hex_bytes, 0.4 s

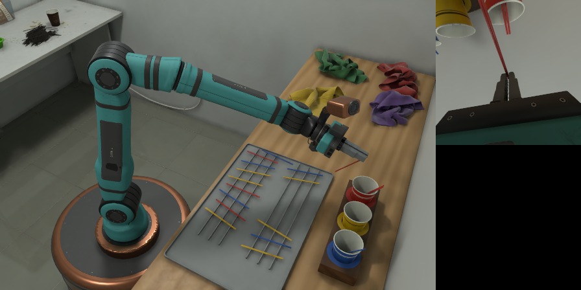R 415 751 786, 82 20 -54, 55 0 84, 5. Camera 977, 0 67 74, 100 0 0

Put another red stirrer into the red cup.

9CB865A7382B67F7FFF06
